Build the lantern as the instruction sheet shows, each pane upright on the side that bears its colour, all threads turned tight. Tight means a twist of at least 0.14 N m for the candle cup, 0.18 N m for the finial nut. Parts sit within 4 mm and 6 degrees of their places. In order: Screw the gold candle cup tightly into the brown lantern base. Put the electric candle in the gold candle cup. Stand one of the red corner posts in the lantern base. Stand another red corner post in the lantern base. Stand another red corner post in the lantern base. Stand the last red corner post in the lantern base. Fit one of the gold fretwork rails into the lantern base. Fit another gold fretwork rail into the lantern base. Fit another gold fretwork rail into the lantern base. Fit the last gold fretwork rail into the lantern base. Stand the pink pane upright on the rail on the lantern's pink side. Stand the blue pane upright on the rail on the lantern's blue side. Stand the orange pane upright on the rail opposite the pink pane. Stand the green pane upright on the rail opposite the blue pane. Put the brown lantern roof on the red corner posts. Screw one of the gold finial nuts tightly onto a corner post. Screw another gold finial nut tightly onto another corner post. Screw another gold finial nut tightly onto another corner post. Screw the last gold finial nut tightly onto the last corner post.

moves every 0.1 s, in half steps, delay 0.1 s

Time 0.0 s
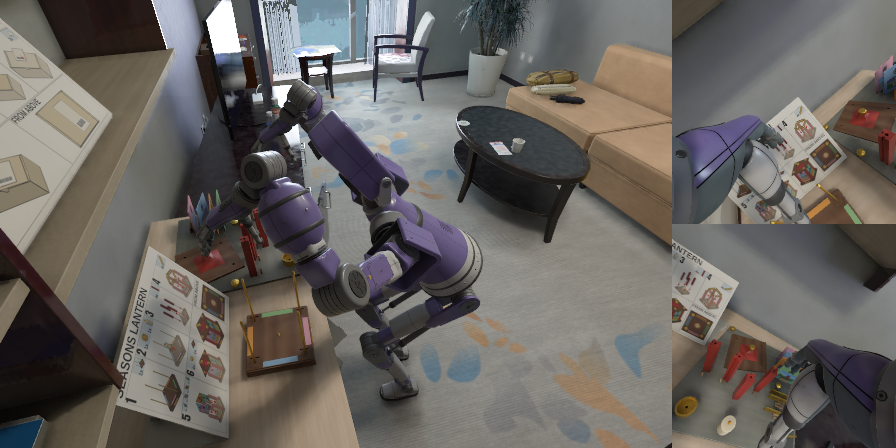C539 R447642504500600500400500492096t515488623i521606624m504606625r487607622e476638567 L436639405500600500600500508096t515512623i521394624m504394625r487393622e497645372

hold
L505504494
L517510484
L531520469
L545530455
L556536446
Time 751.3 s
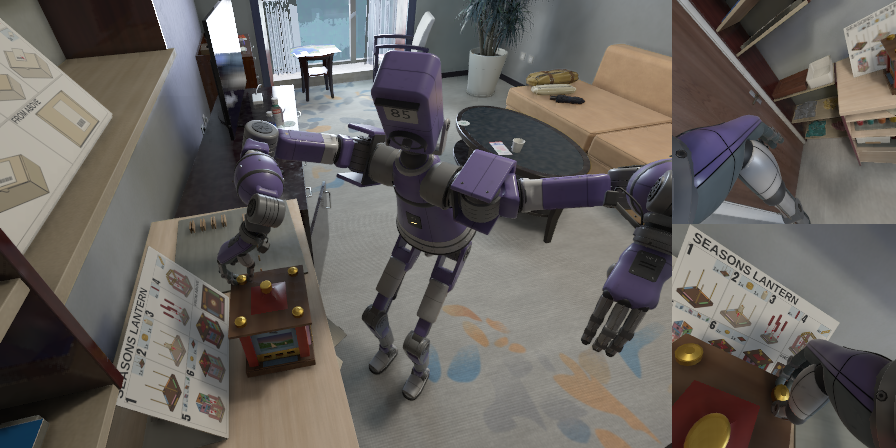C539 R433672407505600498402505518019t515528624i524562625m506561624r490542556e444614478 L607632343500600500566500575096t515512623i521394624m504394625r487393622e660617415

R499502502503608499500e539486417
R499500502503596499500e540484429
R499500502500578500500e533488447
R499500502500546500500
R499500502500518500500
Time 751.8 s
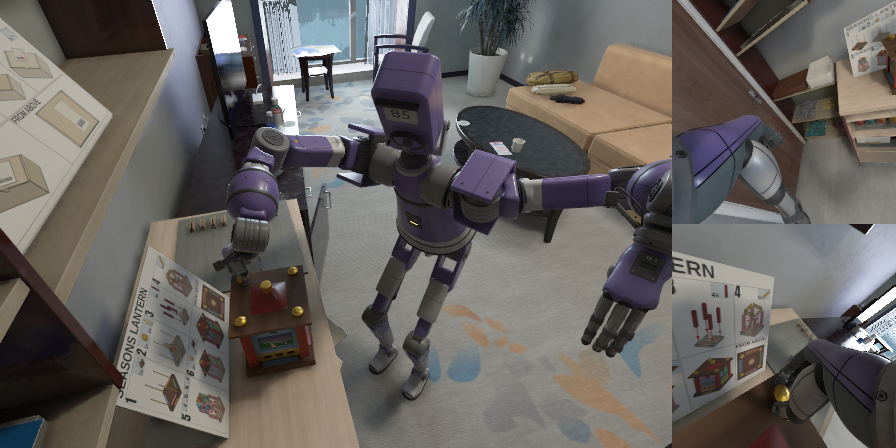C539 R433672407503600496441505581018t514528624i524562625m506562625r490543556e453611462 L607632342500600500566500575096t515512623i521394624m504394625r487393622e660617415

hold
hold
Rt503513497i499495499m500496499
R496500503498492499500t501504499i500498499m500499499
R496500503498464499500t500499500i500501500m500501500
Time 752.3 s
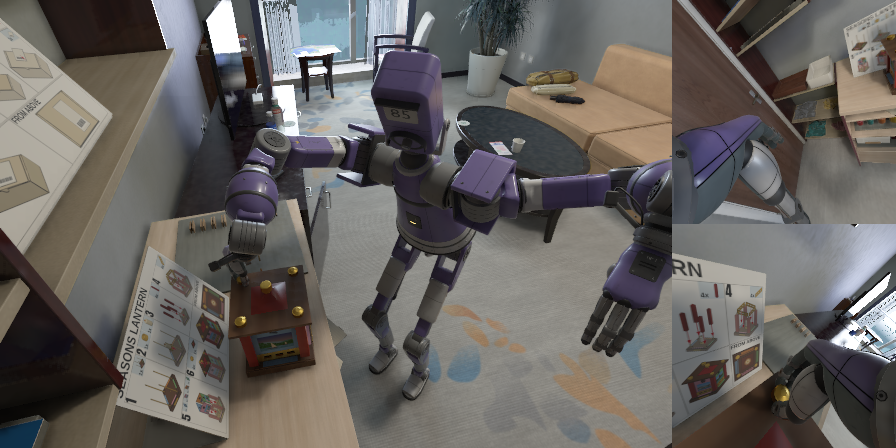C539 R433672407503600496441504581019t514528624i524562625m506562625r490543556e453611462 L607632342500600500566500575096t515512623i521394624m504394625r487393622e660617415

R497500501500432500500t500499500m500502500e486478542
R498500499500404500500t499499499i500503500m500503500
R498500499498388499500t499499500i500503500m500503500
R499500497498382499500t500497500i500505500m500505500r500499502e467496593
R501500498500382500500i500505500m500505500r500499505
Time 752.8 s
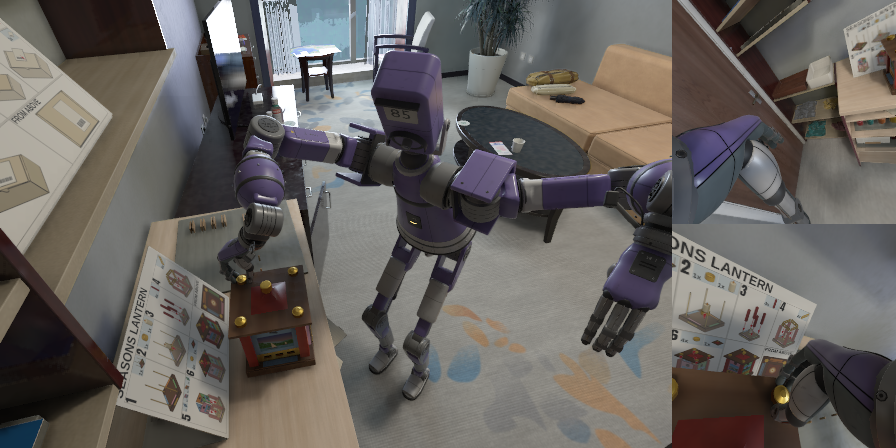C539 R432672407504600499400504509027t514524624i524566625m506566625r490542556e446608479 L607632343500600500566500575096t515512623i521394624m504394625r487393622e660617415

R503500499500396500500i500505501m500504501r500498506e477508587
R501500498498412499500t501500500r500498506
R501500498498448499500t501501500r500499505
Rr500500504
hold
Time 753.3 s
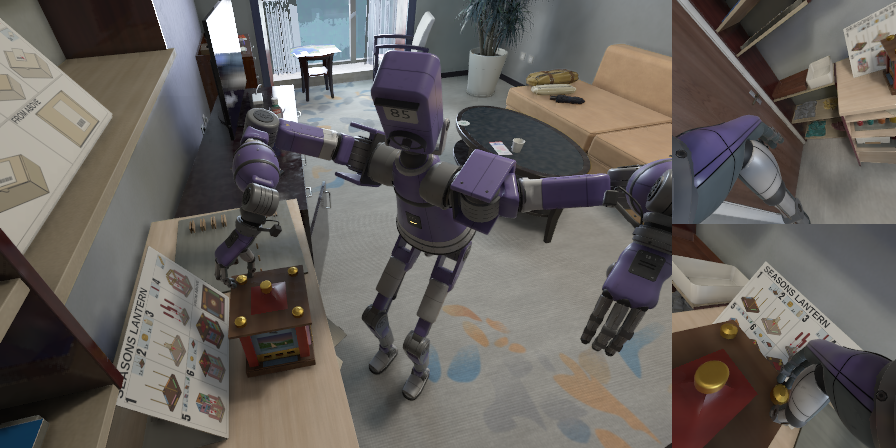C539 R433672407504600502414504449032t515523624i524570626m506570626r490540565e442610493 L607632343500600500566500575096t515512623i521394624m504394625r487393622e660617415

hold
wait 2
Rt500505500i500494500m500494500
hold
Rt500505500i500493500m500494500
R501502498500502500500t500501499i500498499m500499499
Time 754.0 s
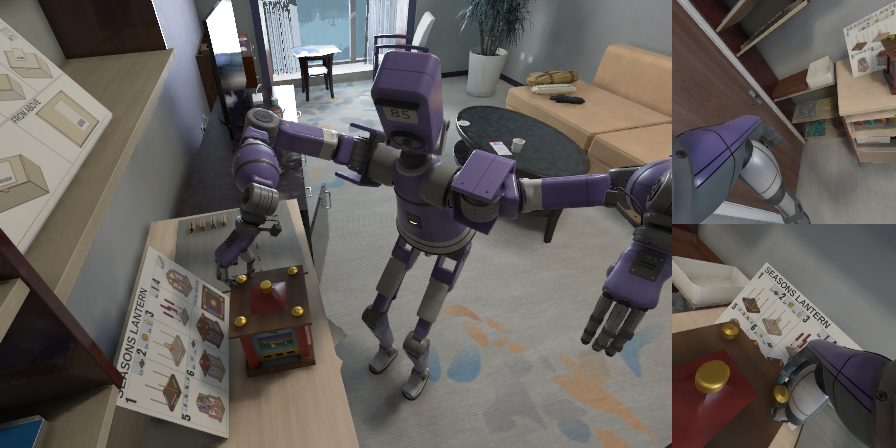C539 R433672407504600502414504449024t515526625i524566626m506565626r490540566e442611493 L607632343500600500566500575096t515512623i521394624m504394625r487393622e660617415

Rt501508498i499496499m500497499r500500499
Rt502520494i498491497m500492496r500500497
R500500500500502500500t503530489i498486495m499487494
R500500500500506500500t503530488r500500497
R498500499500522500500t503530488i498486495m499487494r500500497
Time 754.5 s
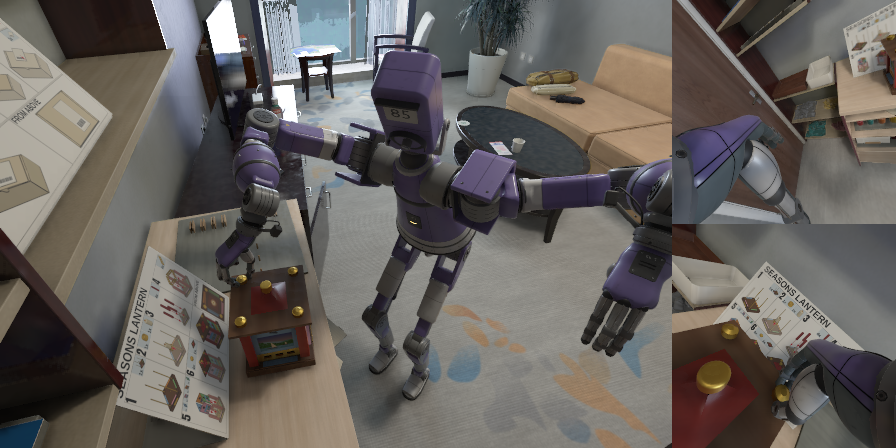C539 R433672407504600501413504451018t515529624i524562625m506562624r490540563e442610493 L607632343500600500566500575096t515512623i521394624m504394625r487393622e660617415

R498500499500542500500
R498500499501558498500t503529489m500486494r500500497e514486449
R497500501501570498500r500501497
R498500504502576501500t502522493i499492497m500489496
R500500504502576501500t502520494i499493498m500491497r500501497e522492437
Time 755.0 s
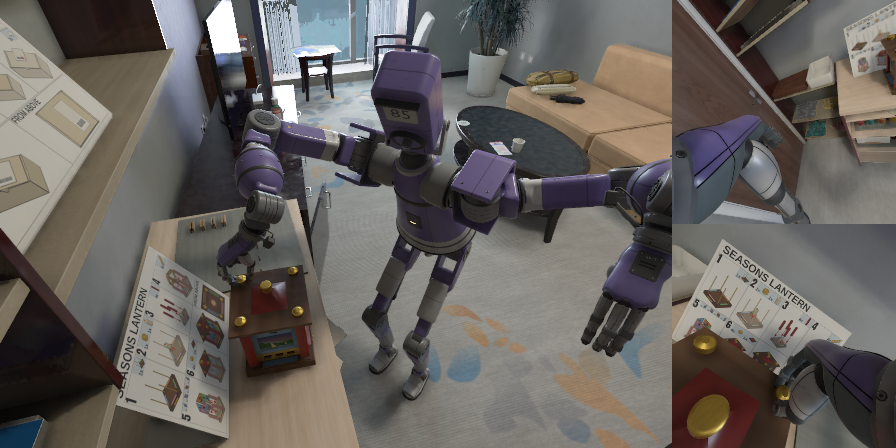C539 R433672406505600499400505495017t514529624i523560624m506562624r490541559e446608480 L607632343500600500566500575096t515512623i521394624m504394625r487393622e660617415

R501500503502576501500t502521493m500490496r500501498
R501500503500574500500t504523492i498492497m500488495
R501500503500574500500t507525491i498491497m499487494r500501499
R500500504501572498500i497490496r500501499e520512447
R501500503501566498500t511524491
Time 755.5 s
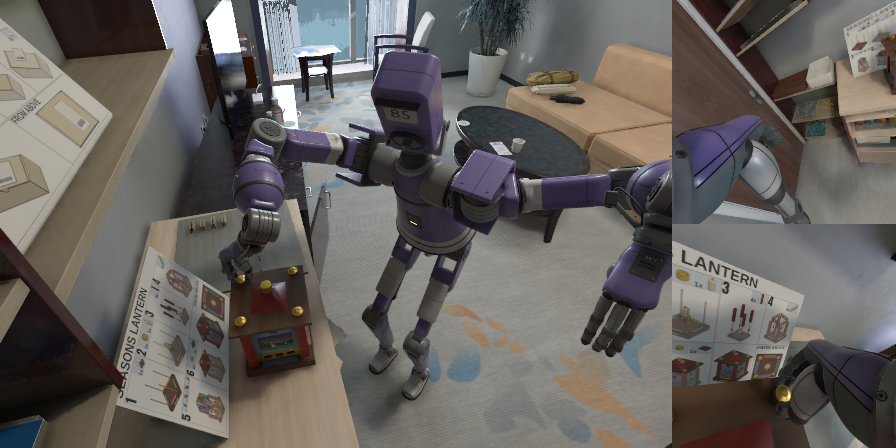C539 R433672407504600497420505559016t509530623i524561625m506561624r490542556e451609466 L607632343500600500566500575096t515512623i521394624m504394625r487393622e660617415

R500500500500554500500i498489496m500490496
R499500497500532500500t513525491i498488496
hold
hold
Rt515522492i497488496m500493497
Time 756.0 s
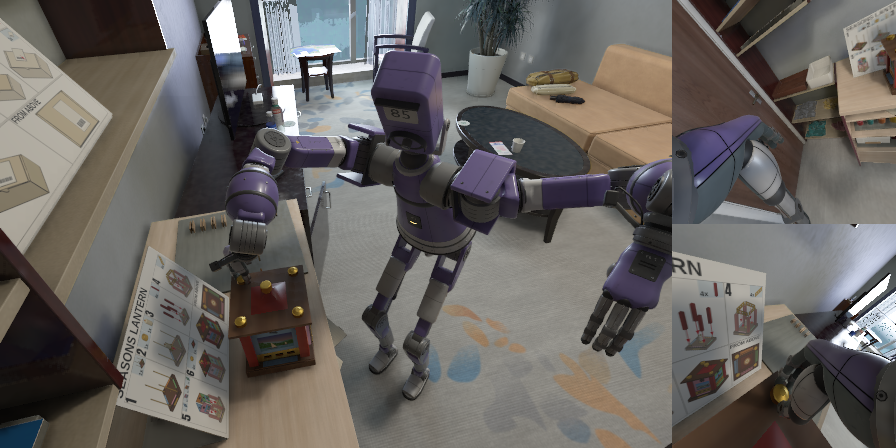C539 R433672407503600497442504581014t508532623i525562625m506559624r490543555e453612461 L607632343500600500566500575096t515512623i521394624m504394625r487393622e660617415

Rt512516495i497491497m500495498
Rt504506499i499497499m500498499
R495500497498494499500t500499500i500501500m500501500
R496500496498470499500t500499500i500501500m500501500
R496500496497440501500t501499500i500502500m500502500
R497500496497416501500t501498500i500503500m500502500e481474555
R497500496498404499500t502495500i500506500m500505500r500499502
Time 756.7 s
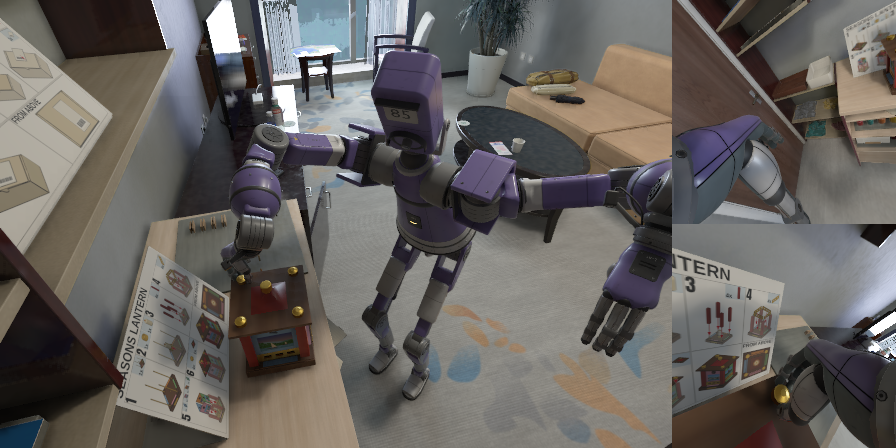C539 R433672407503600497416504555020t507528623i525564625m506563624r490543555e450609468 L607632343500600500566500575096t515512623i521394624m504394625r487393622e660617415

R499500497500410500500t505495500i500507500m500507500r500499505
R501500498500424500500t506496501i499504501m500507501r500498508
R500500500500456500500m500503501r500498507
R500500500t503500501r500499505
hold
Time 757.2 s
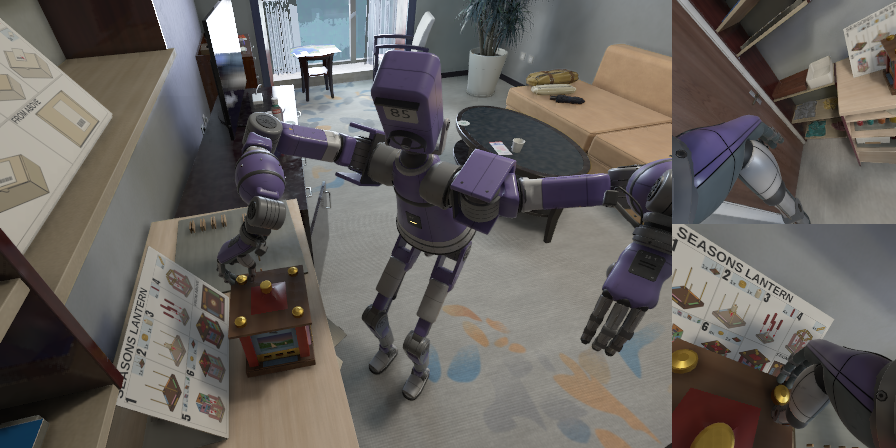C539 R433672407504600500400504504032t514523624i524570626m506570625r490540564e446608480 L607632343500600500566500575096t515512623i521394624m504394625r487393622e660617415

Rr500500502
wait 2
Rt501506500i500494500m500495500
Rt501510500m500490500
Rt500505500i500493499m500495500
R500502500500502500500t500499500i500493500m500495500
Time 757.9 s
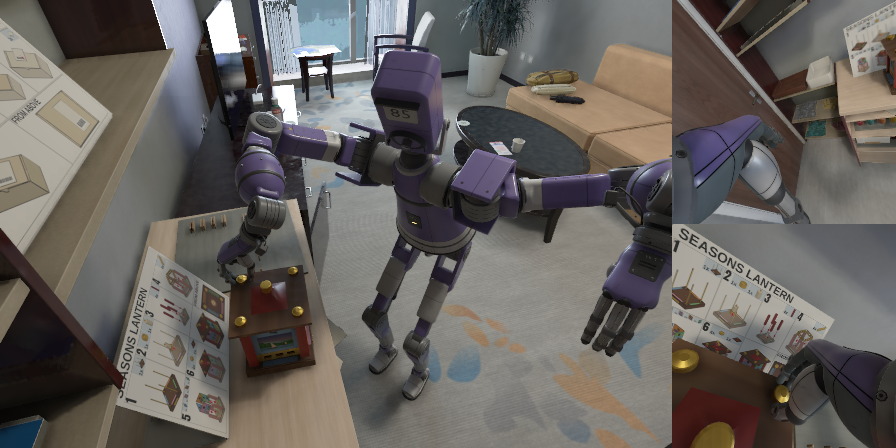C539 R433672407504600500400504504022t515528625i524565626m506564625r490540566e446608480 L607632343500600500566500575096t515512623i521394624m504394625r487393622e660617415

Rt501508498i499496499m500497499
R500500500500502500500t502524492i498490497m500490496r500500497
Rt504537484i497485493m499485492
R500500500500504500500t503529489i498488496m500488494r500500497
R500500500500522500500t502524492i499490497m500489495r500500497e509494482
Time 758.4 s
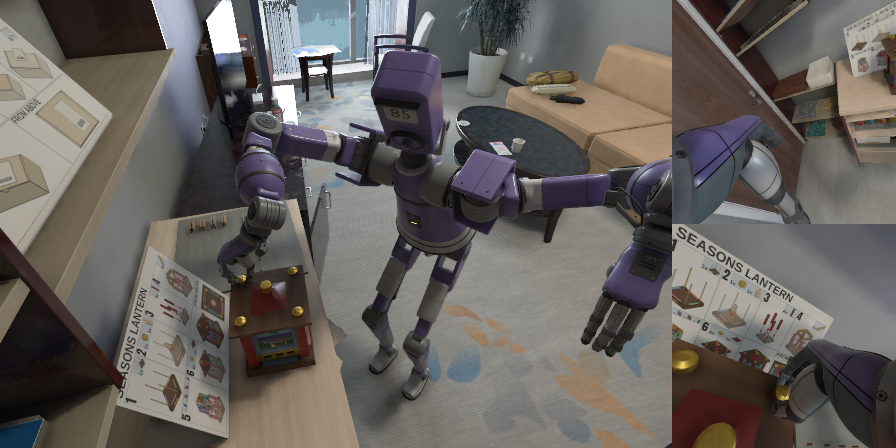C539 R433672407504600500400504506017t515530624i523562625m505563625r490540563e446608479 L607632343500600500566500575096t515512623i521394624m504394625r487393622e660617415

R499500502500542500500t502525491i499489496m500488495
R499500502500558500500t503527490i498488496m499486494r500500497
R499500502501568498500t505529488i498488495r500501497
R499500502501572498500t507528489e520510447
R501500503500570500500t509527490i497489496r500501497
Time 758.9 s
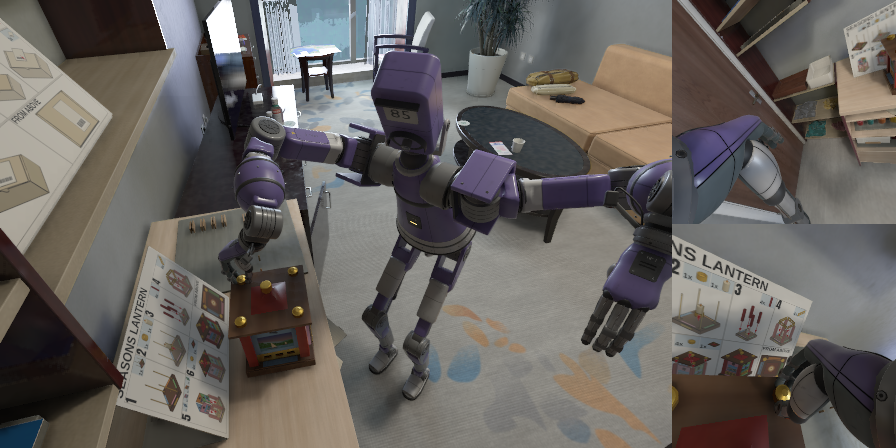C539 R433672406504600498413505549016t510531624i525560625m506563625r490541559e450609468 L607632342500600500566500575096t515512623i521394624m504394625r487393622e660617415

R500500504500564500500t512526491i497491497
R502500505500552500500t514525491r500501498
R502500501500532500500t515524491m500488494
Rm500490495r500501499
Rt515522492m500492496r500501499
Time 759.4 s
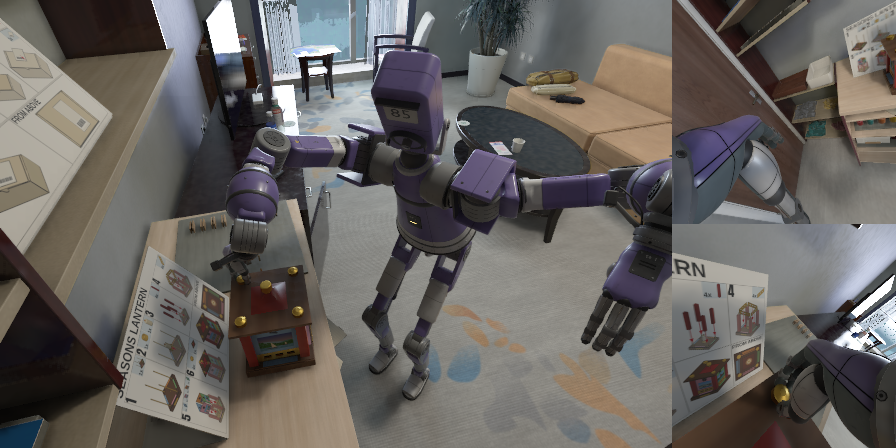C539 R433672407503600497442504581015t508532623i525562625m506561624r490542556e453612461 L607632343500600500566500575096t515512623i521394624m504394625r487393622e660617415

R496500498t515521493
Rt512516495i497492497m499494497
Rt504506499i499497499m500498499
Rt499500500i500501500m500501500
Rt500499500m501501500
Rt501498500i500502500m500502500
Rt501498500i500502500m500502500
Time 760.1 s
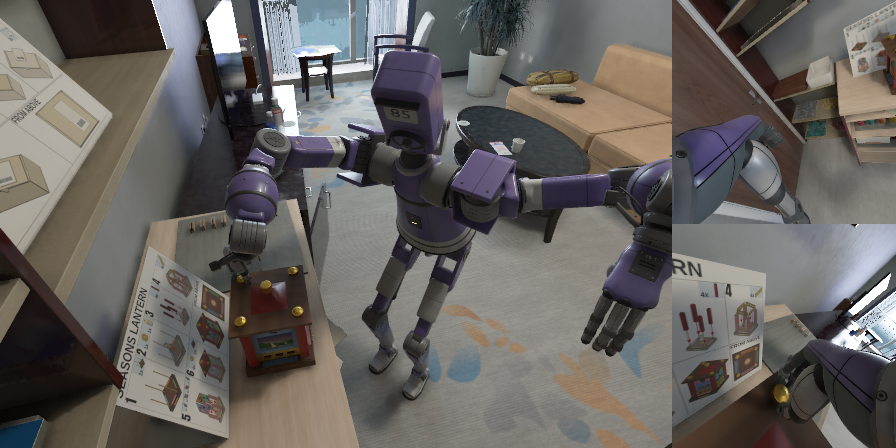C539 R433672407503600497442504581019t507529623i525564625m506563624r490543555e453612461 L607632343500600500566500575096t515512623i521394624m504394625r487393622e660617415

Rt503495500i500506500m500506500r500499502
Rt505494500i499506500m500507500r500498506
Rt506495500r500498507
Rt504498501i499503500m500502501r500498507
Rt503500501r500499505
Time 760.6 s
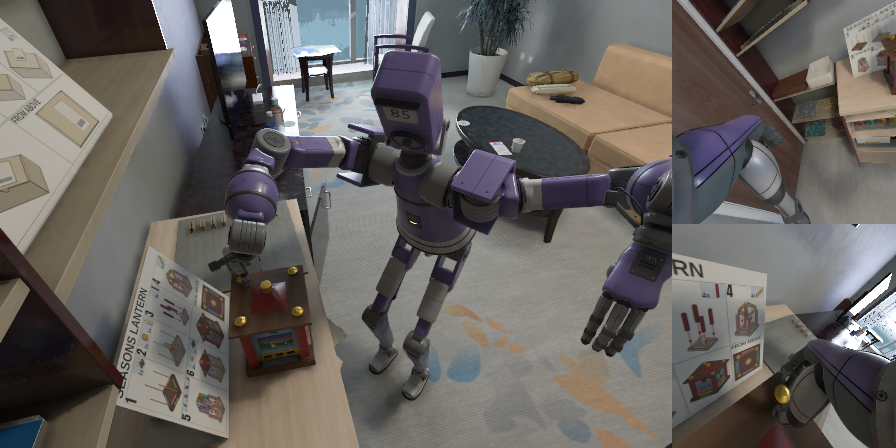C539 R433672407503600496442505581032t513523624i524570625m506571625r490541562e453612461 L607632343500600500566500575096t515512623i521394624m504394625r487393622e660617415

Ri499502501
Rt501501500
Rr500500501
Ri500501500
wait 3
R500502500500494500500
R498502499500470500500e495486518
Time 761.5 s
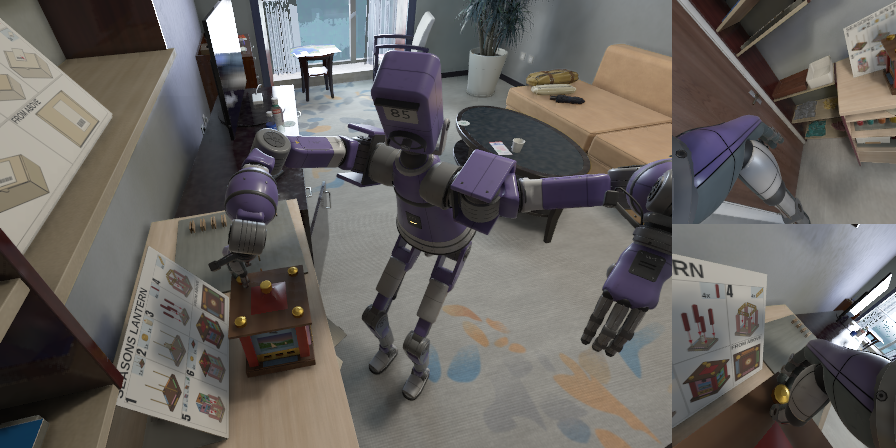C539 R433672407503600497441504580031t515524624i523571625m506570625r490540566e453612461 L607632343500600500566500575096t515512623i521394624m504394625r487393622e660617415

R498502499500442500500i501500500
R498502499498418499500
R499500497498406499500e475484568
R499500497500410500500
R501500498500424500500
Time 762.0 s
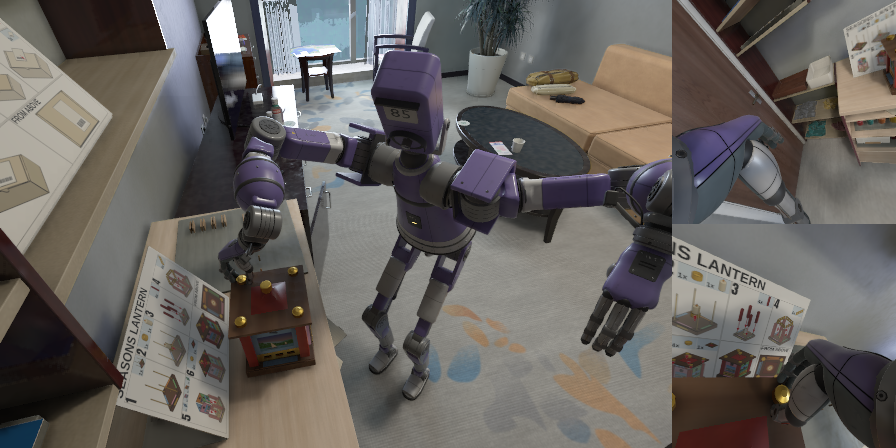C539 R433672407504600499403504524031t515524624i524570625m506570625r490540566e448608475 L607632343500600500566500575096t515512623i521394624m504394625r487393622e660617415

R501500498500456500500i500499500
hold
hold
hold
hold
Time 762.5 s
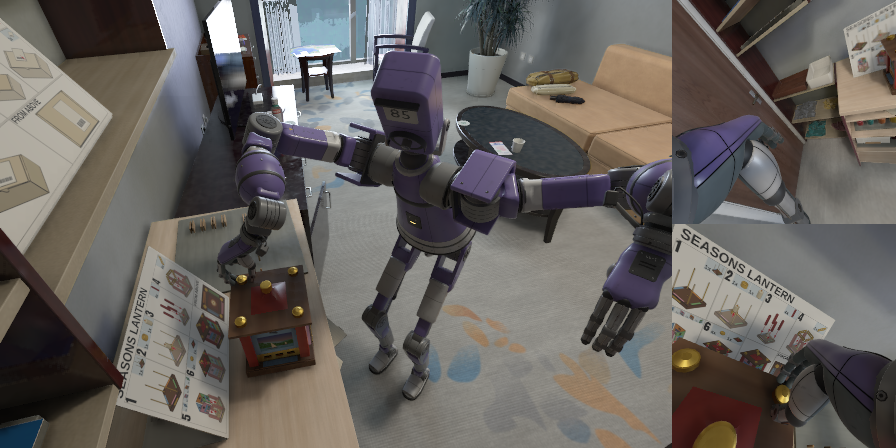C539 R433672406504600500400504504031t515524624i524569625m506570625r490540566e446608479 L607632343500600500566500575096t515512623i521394624m504394625r487393622e660617415

hold
Rt500505500i500495500m500494500
Rt500510500i500490500m500490500
Rt501509498i499496499m500496498r500500499
R499500502500502500500t502521493i498491497m500492496r500500497
Rt504533485i498487494m499486492
R497500501500502500500t504535484i498485494m499484493r500500497
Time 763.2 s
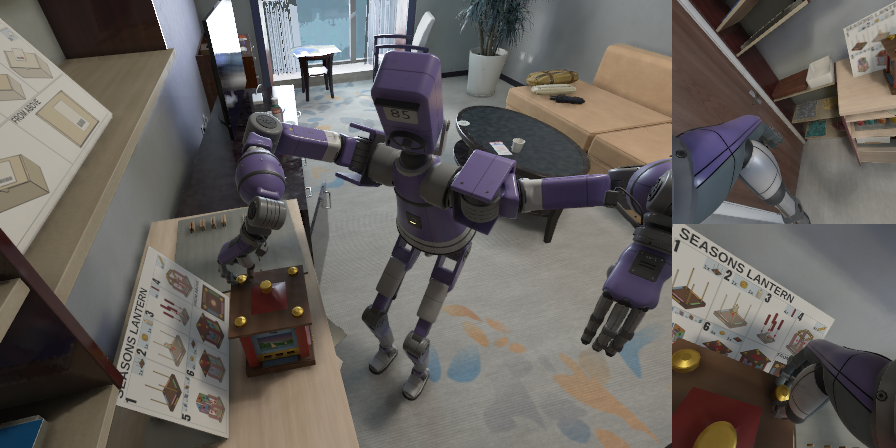C539 R433672406504600500400504505018t515530624i523563624m506564624r490540564e446608479 L607632343500600500566500575096t515512623i521394624m504394625r487393622e660617415

Rt504535484i498484494m499483493r500500497
R496498503500506500500t503534484
R496500503500522500500r500500497
R496500503500542500500r500501497e513494469
R496500503500558500500
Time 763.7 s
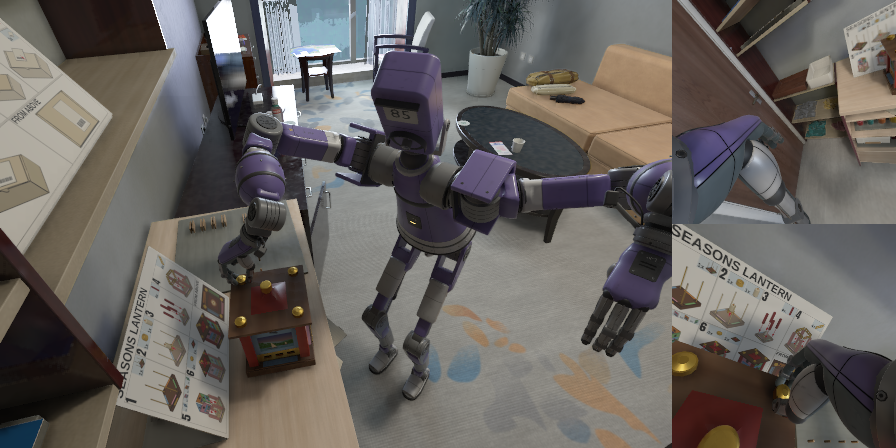C539 R433672406504600499401505515016t514531624i524561624m505564624r490540560e447608476 L607632343500600500566500575096t515512623i521394624m504394625r487393622e660617415

R497500505500568500500i497487495r500501497
R499500506500572500500t507533485i497489496r500501498
R497500505502572501500t508531486m501484493
R499500506503566499500t510530487i497489496m501485493r500501499e519512458
R501498507501556498500r500501499
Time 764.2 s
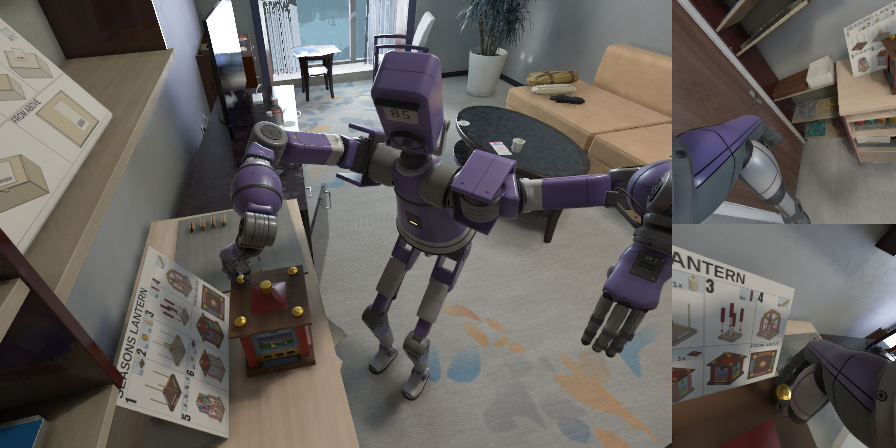C539 R433672406503600497427505568016t509532623i524561624m506564625r490542557e452610463 L607633342500600500566500575096t515512623i521394624m504394625r487393622e660617415

R502498505500534500500t513529488
Rt513528489i497490497m499485494
Rt514528489
Rm499486494
Rt511521493i498492497m499489495
